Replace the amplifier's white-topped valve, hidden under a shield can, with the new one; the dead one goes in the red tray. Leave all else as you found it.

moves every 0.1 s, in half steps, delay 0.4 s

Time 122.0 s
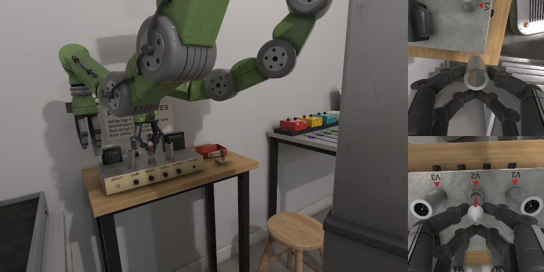C514 R443561462500600500414500449015t518485646i518515646m482506646r482496646e515507432 L406547426500600500559500419024t519520646i518480646m482494646r482505645e460508376

R534442536t500510496i500485494m500483491r500517491
R553460554t500509496i500486494m500484492r500516492
R567476568r500515492
R571486576t500509497i500487495m500485493
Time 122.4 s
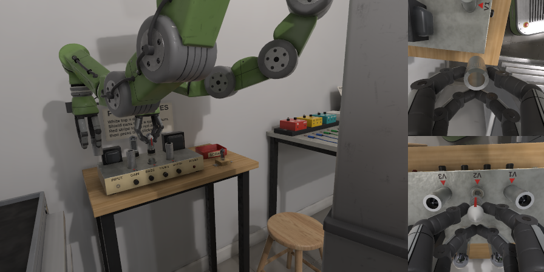C514 R445551464500600500414500448015t518484646i518516646m482506646r482496646e515503433 L406547426500600500559500419024t519520646i518480646m482494646r482505645e460508376

R575494579t500509497i500488495r500515493
R575496579i500488496m500486493r500514493
R573498577
R571498576i500489496
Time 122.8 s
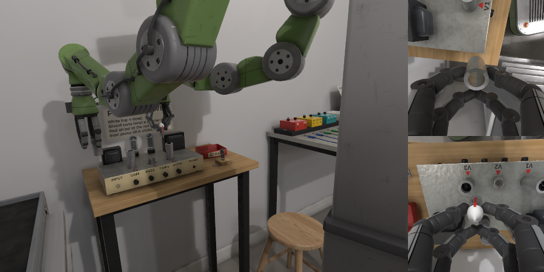C514 R457545477499600500414500448016t518484646i518515646m482506646r482495646e521502438 L406547426500600500559500419024t519520646i518480646m482494646r482505645e460508376

R572504575
R572508575e527494535
R570520571e525500534
R567532568e524504532
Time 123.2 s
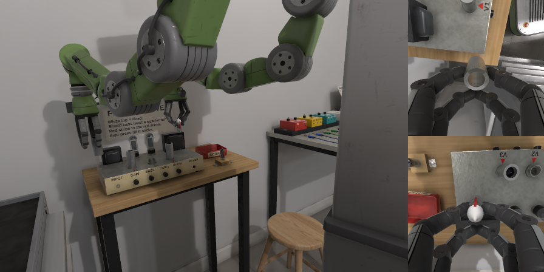C514 R470545492500600500414500448016t518484646i518516646m482506646r482495646e527502443 L406547426500600500559500419024t519520646i518480646m482494646r482505645e460507376

R565544567
R564546566
R562548562
R556546556
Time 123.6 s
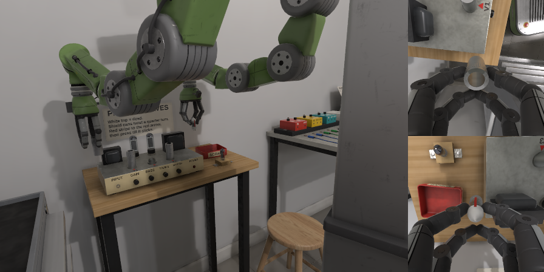C514 R486549509500600500414500448016t518484646i518516646m482506646r482495646e535503451 L406547426500600500559500419024t519520646i518480646m482494646r482505645e460507376

R542534544
R528520529
R514508512
hold
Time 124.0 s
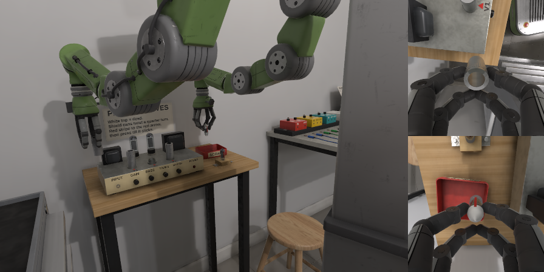C514 R499560523500600499414500448016t518484646i518516646m482506646r482495646e540505457 L406547426500600500559500419024t519520646i518480646m482494646r482505645e460507376

hold
hold
hold
R501498496
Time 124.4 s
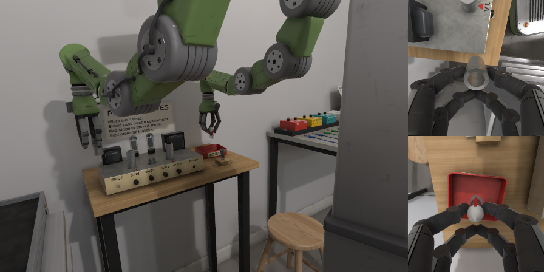C514 R503563527500600500414500448016t518484646i518516646m482506646r482495646e541505460 L407547426500600500559500419024t519520646i518480646m482494646r482505645e460507376

R499498494
hold
hold
hold
R499510502507500505500
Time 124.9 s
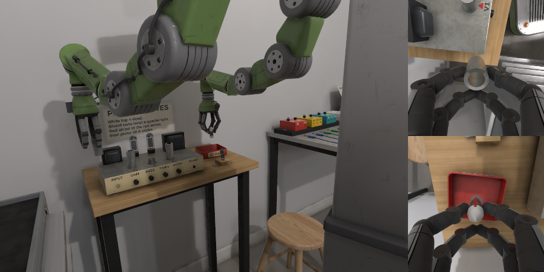C514 R503563527500600500414500448016t518484646i518516646m482506646r482495646e541505459 L406547426500600500559500419024t519520646i518480646m482494646r482505645e460507376

R498524506513500509500
R496542512522498513500
R494554515529498518500
R491562516534500521500
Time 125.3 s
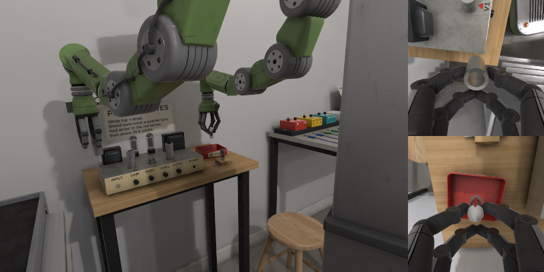C514 R502563527499600502414500448016t518484646i518516646m482506646r482495646e541506459 L406547426500600500559500419024t519520646i518480646m482494646r482505645e460507376

R491558513532500520500
R497548505522500513500
R503538495
R509532484
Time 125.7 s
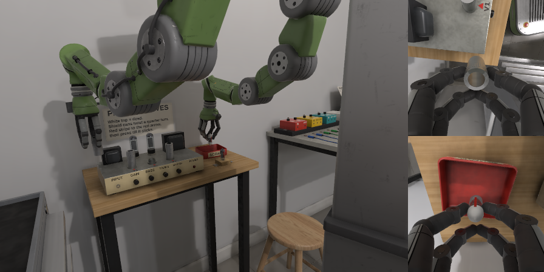C514 R501573531490598517415500448016t518484646i518516646m482506646r482495646e544514454 L406547426500600500559500419024t519520646i518480646m482494646r482505645e460507376

R513528478
R513528478
R509520487t500504498i500493498m500489495r500511495
R505510493t500495502i500505502m500501499r500499499
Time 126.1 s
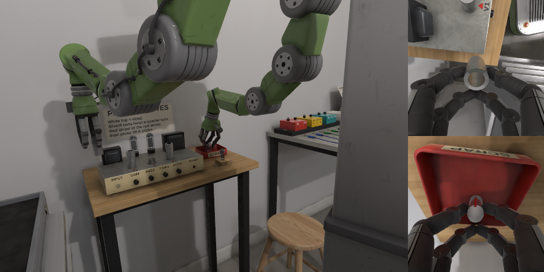C514 R500582532482594529415500448015t518484646i518515646m482506646r482495646e549522445 L407547426500600500559500419024t519520646i518480646m482494646r482505645e460507376

Rt500490503i500512504m500509500r500489500
Rt500490502i500513503m500510500r500488500
Rt500492501i500510501m500510500r500489500
Rt500490500i500511500m500511500r500489500
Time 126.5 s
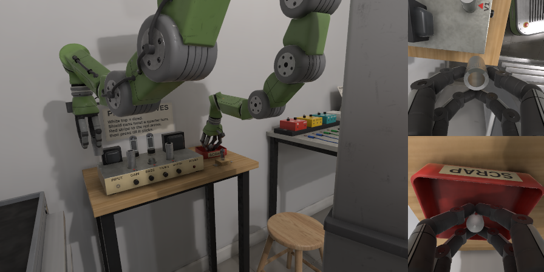C514 R502587529482594529415500448001t518490644i518507643m482507646r482495647e551524442 L406547426500600500559500419024t519520646i518480646m482494646r482505645e460507376

Rt500494500i500507500
Rt500497500i500504500
Rt500501500i500499500
hold
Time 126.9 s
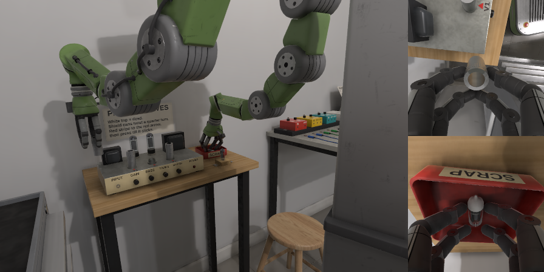C514 R502587529482594529415500448027t518478646i518521646m482518646r482482646e551525442 L406547426500600500559500419024t519520646i518480646m482494646r482505645e460507376

hold
R499482497
R499464497
R502442497
R504428491498500499500
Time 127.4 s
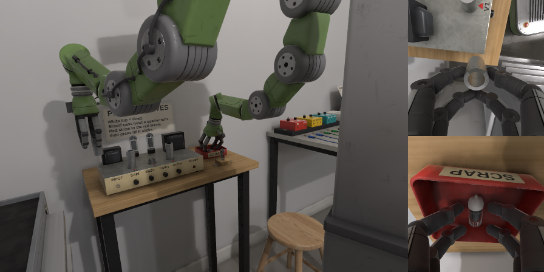C514 R502587529482594529415500448032t518476646i518524646m482523646r482477646e551525442 L406547426500600500559500419024t519520646i518480646m482494646r482505645e460507376

R509426477491500496500
R513440460482500490500
R518458442476500486500
R523474428473500483500
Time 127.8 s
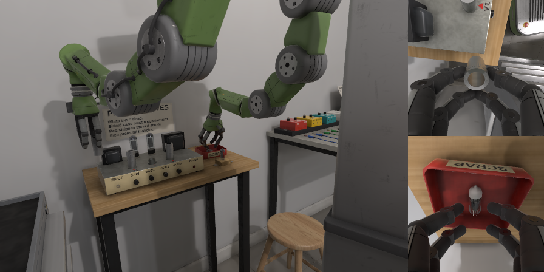C514 R502579528482594529415500448031t518476646i518523646m482523646r482477646e551524442 L406547426500600500559500419024t519520646i518480646m482494646r482505645e460507376

R530486418473500483500
R530496414477500484500
R528506417482500487500
R526518428484500491500
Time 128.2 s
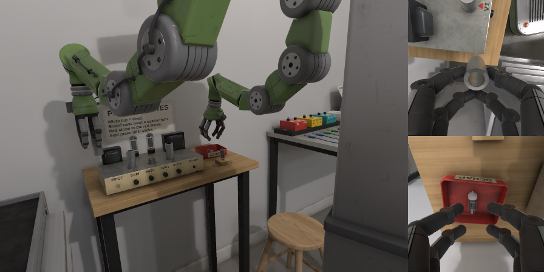C514 R505568519489598518415500448031t518476646i518523646m482523646r482477646e550521442 L407547426500600500559500419024t519520646i518480646m482494646r482505645e460507376

R520532450489500495500
R511542471 Li501516495
R505548486 Li501516495
R502548494 Li501516495
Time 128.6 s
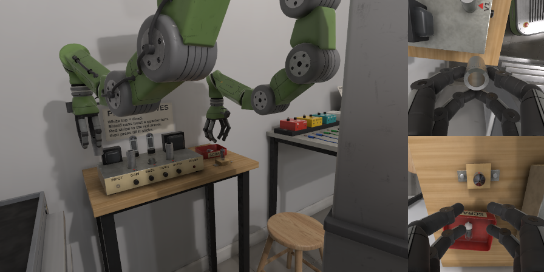C514 R512568500499600502415500448031t518476646i518523646m482523646r482477646e553520435 L407547426500600500559500419024t519520646i518480646m482494646r482505645e460507376

R501536498 Li501516494
R501522498 Li501516494
R502510497 Li501516494
R502502497 Li501516494
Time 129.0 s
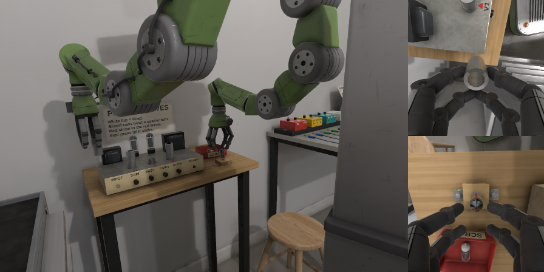C514 R513578497500600500415500448031t518476646i518523646m482523646r482477646e555524432 L406547426500600500559500419024t519520646i518480647m482494646r482505645e460507376

Li501516494
Li501516494
Li501516494
Li502516494
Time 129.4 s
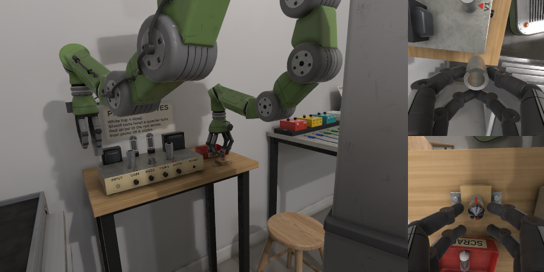C514 R513581496500600500415500448031t518476646i518523646m482523646r482477646e555525432 L406547426500600500559500419024t519520646i518480646m482494646r482505645e460507376

Li502516494
R502498501 Li502516494
Li502516494
Li502516494
Li502516494
Li502516494
R501500496t500503500i500497500m500497500r500503500 Li502516494
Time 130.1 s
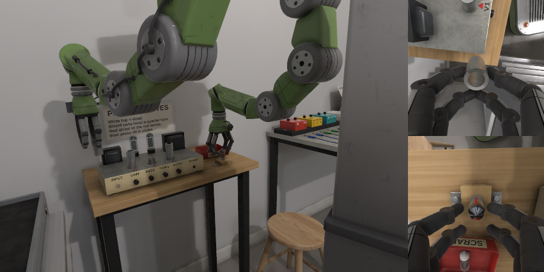C514 R513581497500600500415500448031t518476646i518523646m482523646r482477646e555525432 L406547426500600500559500419024t519520646i518480646m482494646r482505645e460507376

Rt500507498i500490497m500490497r500511497 Li502516494
R501498496t500501500i500500501m500499500r500501500 Li502516494
R501498496t500503501i500498501m500497501r500503501 Li502516494
Ri500499502m500499502r500501502 Li502516494
Rt500503501i500496501m500497501r500503501 Li502516494
Rt500505500i500495500m500495500r500505500 Li502516494
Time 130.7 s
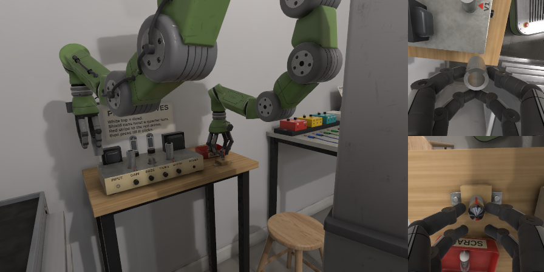C514 R513581497500600500415500448021t518481645i518518645m482517645r482483645e555525432 L406547426500600500559500419024t519520646i518480646m482494646r482505645e460507376

Rt500505500i500495500m500495500r500506500 Li502516494
Rt500500499i500499500m500495500r500506500 Li502516494
Rt500499499m500495500r500506500 Li502516494
Ri500499499m500495500r500506500 Li502516494
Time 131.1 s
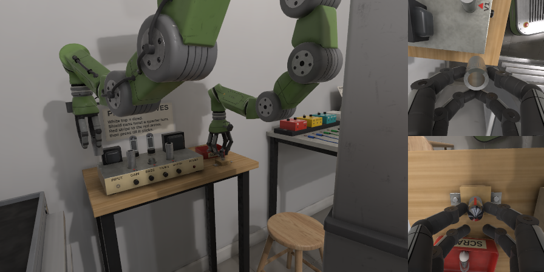C514 R513581496500600500415500448019t518482647i518517647m482516647r482484647e555525431 L406547426500600500559500419024t519520646i518480646m482494646r482505645e460507376

Rm500495500r500506500 Li502516494
Rm500495500 Li502516494
Rt500506498i500490497m500492496r500509496 Li502516494
Rt500517493i500474488m500476486r500524485 Li502516494
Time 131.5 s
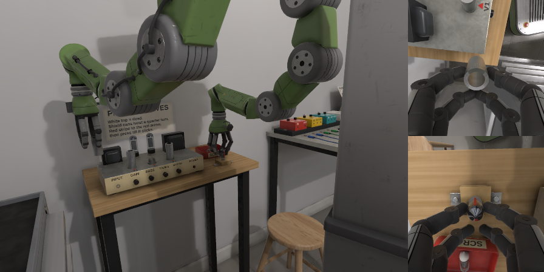C514 R513581496500600500415500448020t518482646i518517647m482510647r482491647e555525431 L406547426500600500559500419024t519520646i518480646m482494646r482505645e460507376

Rt500527486i500461477m500464474r500536473 Li502516494
Rt500530484i500459473m500462471r500538470 Li502516494
Rr500538470 Li502516494
Rt500529484 Li502516494
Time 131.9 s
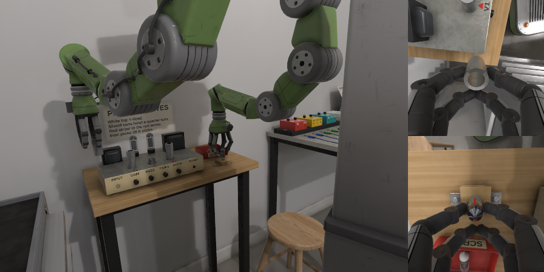C514 R513581496500600500415500448017t518483646i518516647m482507646r482495647e555525431 L406547426500600500559500419024t519520646i518480646m482494646r482505645e460507376

Rt500527486i500462477m500465475r500535474 Li502516494
Rt500521490i500470484m500472483r500528482 Li502516494
R501494498t500514494i500479490m500481490r500520489 Li502516494
R501486498t500513495i500480491m500482491r500518490 Li502516494
R499470497 Li502516494
R496450495 Li502516494
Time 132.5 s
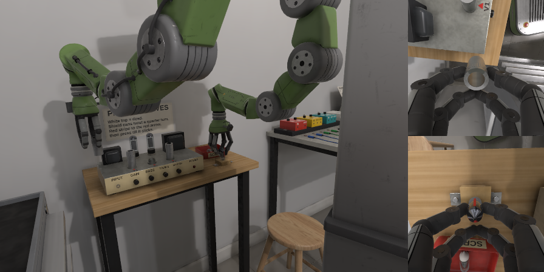C514 R513581496500600500415500448014t518484646i518514646m482506645r482496645e555525431 L406547426500600500559500419024t519520646i518480646m482494646r482505645e460507376

R487432491 Li502516494
R474420485t500516493i500478490m500479489r500521488 Li502516494
R457420478t500519492i500474487m500475486r500525485 Li502516494
R441424469t500522490i500470484m500472482r500529482 Li503516494
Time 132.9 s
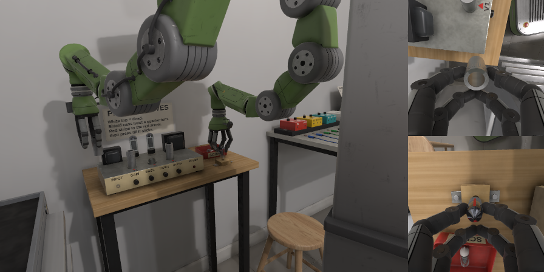C514 R513577496500600500415500448015t518483646i518514646m482506646r482496646e555524431 L406547426500600500559500419024t519520646i518480646m482494646r482505645e460507376

R430432464t500524488i500466481m500468479r500532478 Li503516494
R424440459t500523489i500467482m500470480r500531479e458456508 Li503516494e499500502
R418450457t500524488i500466481m500468479r500532478e457452506 Li503516494e499502502
R416460456500500500500t500518492i500473487m500476486r500525485 Li503516494
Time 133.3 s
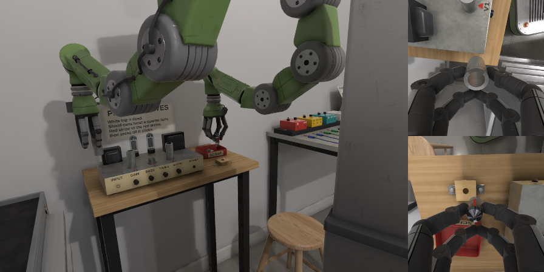C514 R506561493500600500415500448015t518484646i518514646m482506646r482496646e552519433 L407547426500600500559500419024t519520646i518480646m482494646r482505645e460507376

R413476454t500514494i500479491m500481490r500519489 Li503516494
R409488452t500513494i500480491m500482490r500518490 Lt499489496i503516494
R408496453t500515494i500478490m500480489r500521489 Li503516494
R408498453t500518492i500473487m500476486r500525485 Li503516494
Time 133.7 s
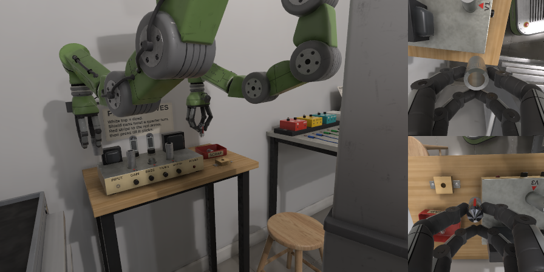C514 R487549484501600500415501448014t518484646i518514646m482506645r482496646e542509434 L406547426500600500559500419024t519520646i518480646m482494646r482505645e460508376

R407498452t500521490i500469484m500472483r500529482 Li503516494
R409500452t500524488i500466481m500468479r500532478 Li503516494
R414508455t500527485i500463477m500465475r500535474 Li503516494
R424520459t500529483i500460473m500462471r500538470 Li502516494
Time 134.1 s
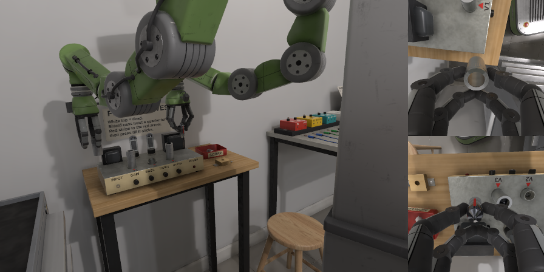C514 R470548475501600500415501448015t518484646i518515646m482506646r482496646e533507434 L406547426500600500559500419024t518520646i518480646m482494646r482505645e460508376

R441534469 Li502516494
R460548480t500528484 Li502516494
R481554489 Li502516494
R493550495 Li502516494
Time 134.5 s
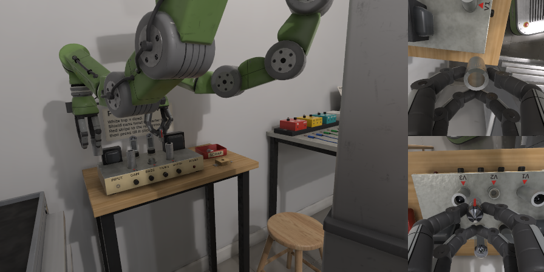C514 R449550465501600500415501448014t518485645i518514646m482506645r482496645e517504433 L406547426500600500559500419024t518520646i518480646m482494646r482505645e460508376

R503540499 Li502516494
R504528501 Li502516494
R504514501t500523489i500466480m500469479r500532478 Li502516494
Rt500517493i500474487m500476486r500524485 Lt501489496i502516494
